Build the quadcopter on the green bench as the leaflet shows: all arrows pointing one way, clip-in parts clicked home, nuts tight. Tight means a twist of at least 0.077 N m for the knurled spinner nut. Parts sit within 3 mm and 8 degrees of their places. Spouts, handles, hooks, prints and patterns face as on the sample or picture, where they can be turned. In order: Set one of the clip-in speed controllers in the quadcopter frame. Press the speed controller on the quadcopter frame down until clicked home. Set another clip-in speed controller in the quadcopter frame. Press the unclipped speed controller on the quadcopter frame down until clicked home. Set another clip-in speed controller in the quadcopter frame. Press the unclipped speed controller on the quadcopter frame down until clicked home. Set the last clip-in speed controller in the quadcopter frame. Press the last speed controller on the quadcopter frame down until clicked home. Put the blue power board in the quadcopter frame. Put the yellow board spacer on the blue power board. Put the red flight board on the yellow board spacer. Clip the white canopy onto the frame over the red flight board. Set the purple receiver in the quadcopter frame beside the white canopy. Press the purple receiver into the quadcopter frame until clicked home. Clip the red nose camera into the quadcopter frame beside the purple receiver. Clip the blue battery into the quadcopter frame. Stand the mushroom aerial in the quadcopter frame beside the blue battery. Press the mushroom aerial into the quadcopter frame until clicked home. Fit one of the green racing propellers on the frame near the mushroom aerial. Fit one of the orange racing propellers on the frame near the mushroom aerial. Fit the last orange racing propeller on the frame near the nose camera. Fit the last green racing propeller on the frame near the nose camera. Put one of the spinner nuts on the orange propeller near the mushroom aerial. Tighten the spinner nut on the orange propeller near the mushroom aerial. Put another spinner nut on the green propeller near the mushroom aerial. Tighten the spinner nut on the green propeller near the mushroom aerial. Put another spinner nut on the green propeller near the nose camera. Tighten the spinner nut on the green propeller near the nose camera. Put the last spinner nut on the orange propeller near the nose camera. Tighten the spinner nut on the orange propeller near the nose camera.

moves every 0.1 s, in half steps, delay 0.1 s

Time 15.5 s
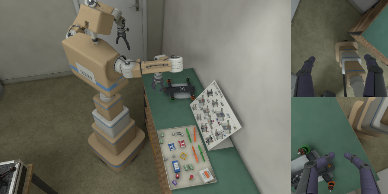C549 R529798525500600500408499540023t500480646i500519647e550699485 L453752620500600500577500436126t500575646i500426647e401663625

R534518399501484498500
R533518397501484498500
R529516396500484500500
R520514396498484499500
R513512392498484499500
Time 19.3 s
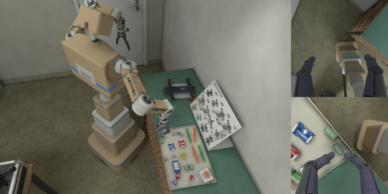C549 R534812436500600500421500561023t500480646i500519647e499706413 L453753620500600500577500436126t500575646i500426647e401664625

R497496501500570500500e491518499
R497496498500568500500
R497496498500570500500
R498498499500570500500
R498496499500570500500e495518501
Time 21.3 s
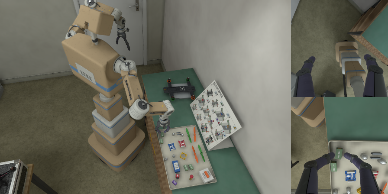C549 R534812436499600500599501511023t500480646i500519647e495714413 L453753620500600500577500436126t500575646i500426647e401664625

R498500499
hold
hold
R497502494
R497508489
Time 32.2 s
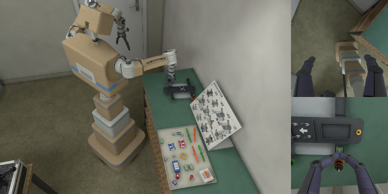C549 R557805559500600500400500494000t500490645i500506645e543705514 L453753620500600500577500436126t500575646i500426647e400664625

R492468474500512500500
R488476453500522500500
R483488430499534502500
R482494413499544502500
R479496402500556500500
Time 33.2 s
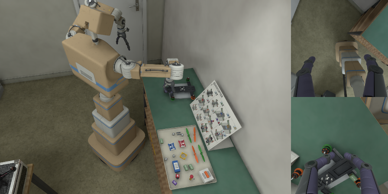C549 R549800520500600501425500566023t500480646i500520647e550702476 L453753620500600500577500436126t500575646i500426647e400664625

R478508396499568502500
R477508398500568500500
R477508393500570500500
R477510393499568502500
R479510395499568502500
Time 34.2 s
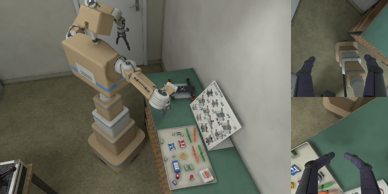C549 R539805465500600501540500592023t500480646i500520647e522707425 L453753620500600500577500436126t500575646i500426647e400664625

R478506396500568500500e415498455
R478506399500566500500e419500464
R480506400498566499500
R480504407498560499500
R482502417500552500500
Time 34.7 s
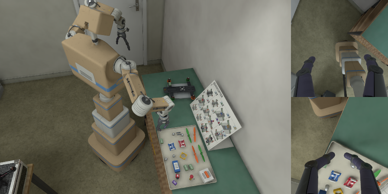C549 R534808438500600500585500552023t500480646i500520647e499707413 L453753620500600500577500436126t500575646i500426647e401664625

R485504431500542500500
R487510444498532499500
R490512462498520499500
R493512477500510500500
R495510488500504500500
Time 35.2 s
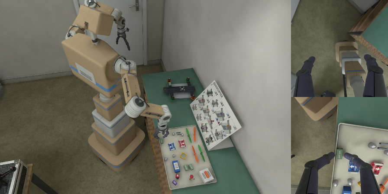C549 R531811423500600500597500524023t500480646i500520647e490707411 L453753620500600500577500436126t500575646i500426647e401664625

hold
hold
R497498501
hold
R497498501500494500500t500490500i500510500
R498498499500486500500e502506501
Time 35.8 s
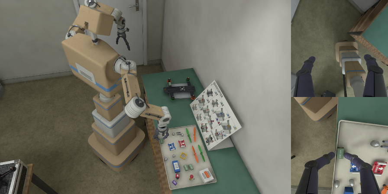C549 R531812422500600500597500523023t500480646i500520647e490708411 L453753620500600500577500436126t500575646i500426647e401664625

R498498499500472500500
R498498499500454500500i500503500
R498498499500442500500
R498498499500436500500
R498498496500434500500
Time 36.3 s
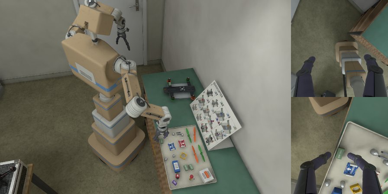C549 R531812422500600500585500552042t500470646i500529647e492706411 L453753620500600500577500436126t500575646i500426647e401664625

R499498497501434498500
R499500497501434498500
R498500499500434500500e514494504
R498500499498432499500
R498500499500434500500
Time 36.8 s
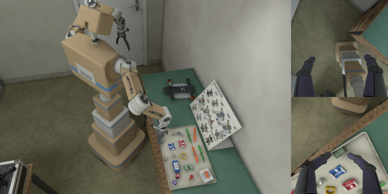C549 R531813421500600500541500591043t500470646i500529647e495702412 L453753620500600500577500436126t500575646i500426647e401664625

R497500498500438500500
R497500498500444500500
R498502499501458498500
R498506499501474498500
R498510499500488500500
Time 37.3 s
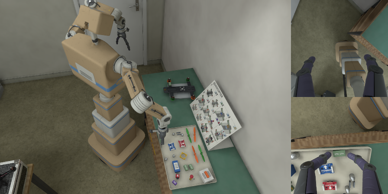C549 R532814421500600500490500600043t500470646i500529647e499700413 L453753620500600500577500436126t500575646i500426647e401664625

R498512499
R498508499t500506500i500495500
hold
Rt500506500i500495500
Rt500501500i500499500
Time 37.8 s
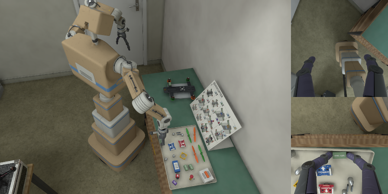C549 R532817421500600500485500599035t500474646i500526647e500701413 L453753620500600500577500436126t500575646i500426647e401664625

Rt500504498i500494498
Rt500505498i500492498
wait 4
R498498499
R503498499
R507496500
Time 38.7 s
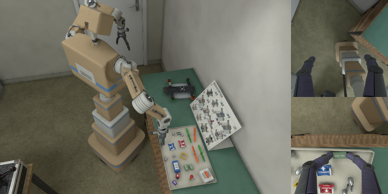C549 R532817421500600500485500599033t500476646i500525647e500701413 L453753620500600500577500436126t500575646i500426647e401664625

R510496499
R511496497
R511498497
R509498496
R509496496
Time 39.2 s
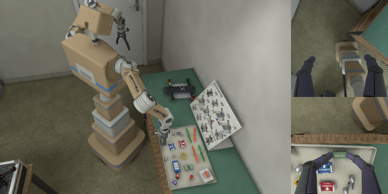C549 R535817420500600500485500599033t500476646i500525647e503702414 L453753620500600500577500436126t500575646i500426647e401664625

R510496499
R508496498
Rt500503499i500496499
Rt500501500i500499500
Rt500498500i500502500
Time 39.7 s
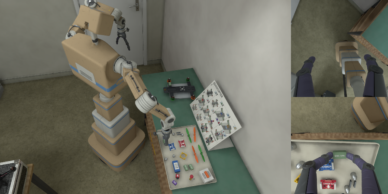C549 R538817420500600500485500599033t500475646i500525647e504702415 L453753620500600500577500436126t500575646i500426647e401664625

Rt500496500i500504500
hold
Rt500497500
hold
hold
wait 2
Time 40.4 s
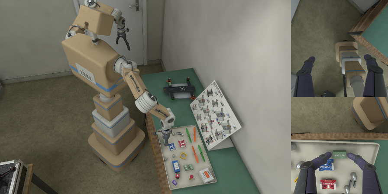C549 R537817420500600500485500599042t500470646i500529647e504702415 L453753620500600500577500436126t500575646i500426647e401664625

R498492499
R498480499
R497474501500502500500t500505500i500495500
R497480501500510500500e487500495
R497490501500522500500t500505500i500495500e490508497
R498494499501538498500t500501500
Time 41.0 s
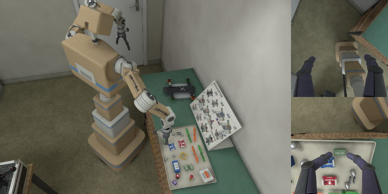C549 R537813420499600500488500599035t500474646i500526647e502700414 L453753620500600500577500436126t500575646i500426647e401664625

R498496499500552500500t500504499i500493498
R497494501500560500500t500501500i500497500
R497496501500564500500t500504499i500494498
R497496501500566500500t500500501i500502501
R498496499500564500500
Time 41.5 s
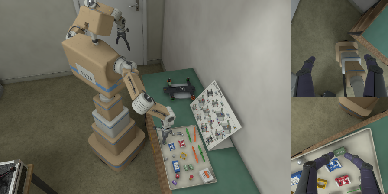C549 R537812420500600500534500594025t500478645i500520646e500703413 L453753620500600500577500436126t500575646i500426647e400664625

R497494501500564500500i500503501e490520497
R497494501498564499500
R497496501498564499500
R498498499500564500500
R498496499500564500500
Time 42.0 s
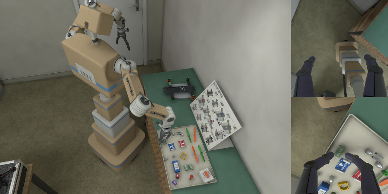C549 R538812420500600500580500560028t500478646i500522647e496707412 L453753620500600500577500436126t500575646i500426647e401664625

R497496501500560500500
R496496500500546500500e491516499
R497496501500532500500
R498498499500516500500
R498500499500506500500
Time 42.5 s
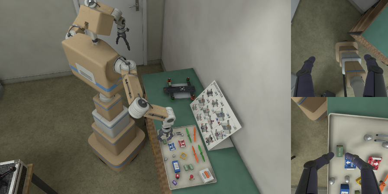C549 R537812420500600500598500518028t500478646i500522647e494710412 L453753620500600500577500436126t500575646i500426647e401664625

hold
hold
hold
R497508501501492498500
R497518501501486498500
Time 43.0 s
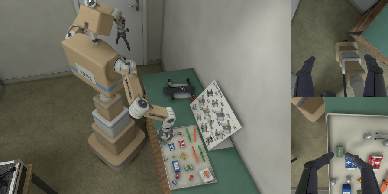C549 R538812420500600500599500516028t500478646i500522647e494711412 L453753620500600500577500436126t500575646i500426647e401664625

R497518501
R497514501t500506500i500495500
hold
Rt500506500i500495500
Rt500506500i500495500
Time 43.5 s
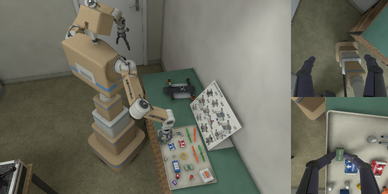C549 R538817420500600500598500521019t500483646i500518647e495713413 L453753620500600500577500436126t500575646i500426647e401664625

R498498499t500503499i500497499
Rt500506497i500491496
Rt500509496i500485494
Rt500511495i500484493
Ri500484494
R497490501
R496478502500498500500
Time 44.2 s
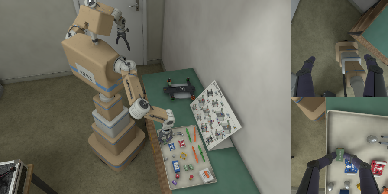C549 R538817420500600500598500521015t500485646i500517646e495713413 L453753620500600500577500436126t500575646i500426647e401664625

R498470511500490500500
R500470523500480500500
R505474538500470500500
R509480556500458500500
R512484570500448500500
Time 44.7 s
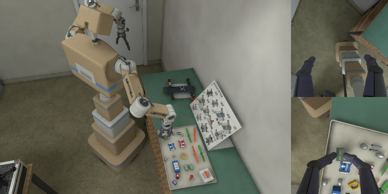C549 R539811426500600500593500537015t500485646i500517646e496709413 L453753620500600500577500436126t500575646i500426647e401664625

R514486583500440500500e546500516
R515486585500436500500
R516484591500432500500
R514484590502432501500
R514484590502432501500
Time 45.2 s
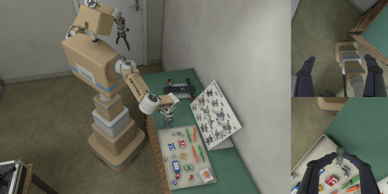C549 R543807448500600500558500582015t500485646i500517646e509707417 L453753620500600500577500436126t500575646i500426647e401664625

R515484588500434500500
R516482591501432498500
R514482587502434501500
R514480590502432501500
R514480590500432500500
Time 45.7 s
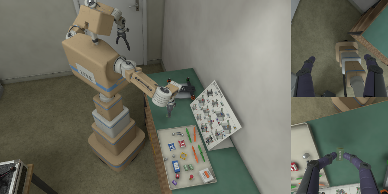C549 R548804471500600500500500600015t500485646i500517646e526706429 L453753620500600500577500436126t500575646i500426647e400664625

R515480588501432498500
R515480588500432500500
R514480587500434500500
R516478591500432500500e548488584
R515478588500432500500e541482584
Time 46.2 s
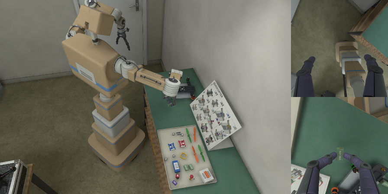C549 R552800495500600500442500582015t500485646i500517646e541705447 L453753620500600500577500436126t500575646i500426647e400664625

R515478588501432498500
R515482585501434498500
R514488583500434500500
R512498574500434500500
R509510563503440499500
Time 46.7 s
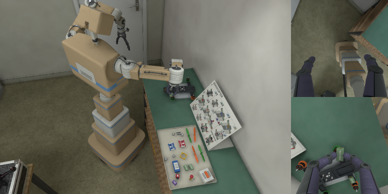C549 R557796517500600500406500533015t500485646i500517646e549702468 L453753620500600500577500436126t500575646i500426647e400664625

R507524551503448499500
R505532535501460498500
R501534522501470498500e502508540
R500528512501482498500e502510532
R500518504500492500500
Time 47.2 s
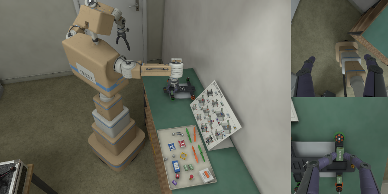C549 R559804528500600500400500495015t500485646i500517646e550704482 L453753620500600500577500436126t500575646i500426647e400664625

R497510501
hold
R496498500501500498500
hold
R497496501
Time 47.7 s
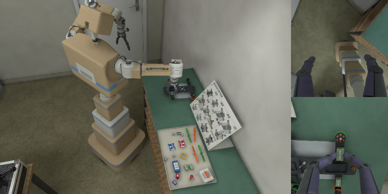C549 R559806528500600500400500493015t500485646i500517646e550705484 L453753620500600500577500436126t500575646i500426647e400664625

Rt500512495i500481492
R499500502
R497504501
R497506501
R497506498
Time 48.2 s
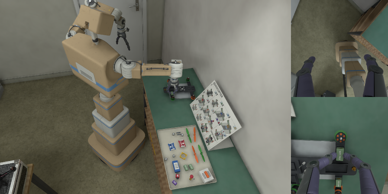C549 R559807529500600500400500493015t500485646i500516646e550706485 L453753620500600500577500436126t500575646i500426647e400664625

R497506498
hold
R497500501
hold
hold
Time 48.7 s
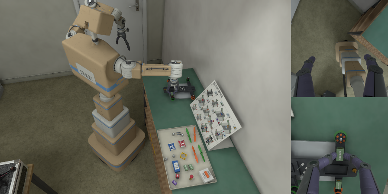C549 R559809529500600500400500493015t500485646i500517646e550707485 L453753620500600500577500436126t500575646i500426647e400664625

R498496499
hold
hold
R496498500
R496496500
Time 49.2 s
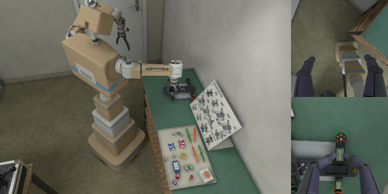C549 R559809529500600500400500493015t500485646i500517646e550707485 L453753620500600500577500436126t500575646i500426647e401664625

hold
R498496499
hold
Ri500482493
R497498501t500506498i500491497
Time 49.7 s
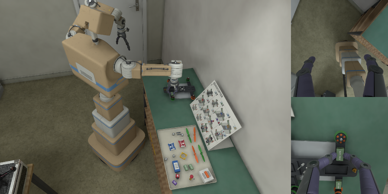C549 R559808529500600500400500493014t500485646i500516646e550707485 L453753620500600500577500436126t500575646i500426647e400664625

R497500501500498500500t500499500i500501500
Rt500497500i500502500
R496498500t500495500i500503500
R496494500
R496490500t500497500
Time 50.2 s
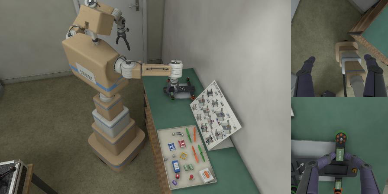C549 R559809529500600500400500492022t500481646i500520646e550707485 L453753620500600500577500436126t500575646i500426647e400664625

R498486499t500498500
R497486498t500501500i500499500
R496486500t500504500i500496500
R496486500
R496488500t500504500i500496500
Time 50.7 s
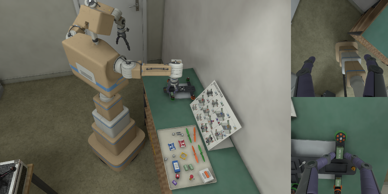C549 R559806529500600500400500492020t500482646i500519646e550706484 L453753620500600500577500436126t500575646i500426647e400664625

R495490497t500504500i500496500
R497490498t500504500i500496500
Rt500504500i500496500
Rt500504500i500495500
R496500500t500504500i500495500
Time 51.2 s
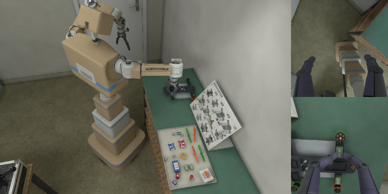C549 R559805528500600501400500492008t500488646i500513646e550705484 L453753620500600500577500436126t500575646i500426647e400664625

R496502500t500504500i500495500
R497502498t500504500i500495500
R498502499t500504500i500495500
R498506499t500502499i500496498
R496508500t500509496i500485493
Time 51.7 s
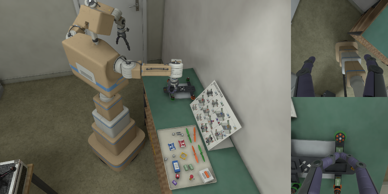C549 R559806528500600500400500492000t500493646i500507647e550705484 L453753620500600500577500436126t500575646i500426647e400664625

R496508500t500504499i500494498
R494512499t500511495i500484492
R494516499t500518491i500474485
R494522499t500521489i500470482
R494524499499500502500t500520489
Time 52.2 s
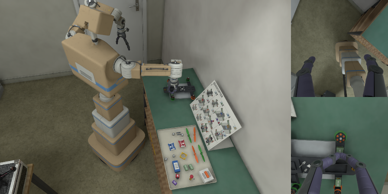C549 R559807529501600501400501493000t500495645i500505645e550706484 L452753620500600500577500436126t500575646i500426647e401664625

R492528498
R498498499500500500500
R497498498i500471483
hold
hold
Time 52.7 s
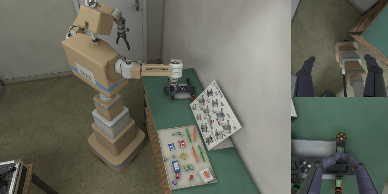C549 R560807529501600500400501493000t500495645i500505646e550706484 L453753620499600500577500436126t500575646i500426647e401664625

hold
R494498499499500502500
R494498499t500518490i500473484
R494496499t500508495i500485491
R494488499t500494500i500503499
